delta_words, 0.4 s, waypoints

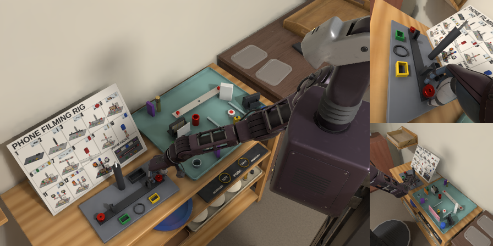R -106 1148 724, 0 100 -1, -100 0 10, 12, tips -1 22 105, 26 56 106, 6 37 59, -8 34 53, -18 34 47. Base. Camera 1184, -1 76 65, 100 1 0

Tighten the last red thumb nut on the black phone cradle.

R right 0 close 12t511514499i494484497m500500499r500500500l500500500
